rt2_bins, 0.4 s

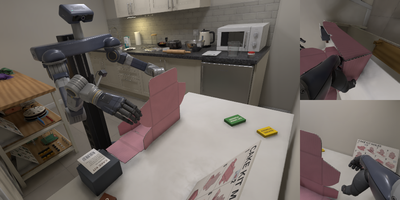R 686 -212 203, 29 46 -84, 95 -3 31, 63, tips 15 8 124, 21 85 126, 4 86 125, -12 86 122, -27 88 109. L 634 109 40, 67 16 -73, 3 97 24, 29, tips 15 -25 124, 21 -73 125, 4 -66 125, -12 -63 122, -28 -67 110. Base. Camera 1133 -573 546, -62 65 -45, 76 64 -11

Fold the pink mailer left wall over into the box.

0 128 128 128 128 128 128 88 128 128 128 128 128 128 128 128 128 128 128 128 128 128 128 128 128 128 128 128 128 255 130 110 120 127 142 123 128 137 125 128 130 128 129 131 128 128 128 128
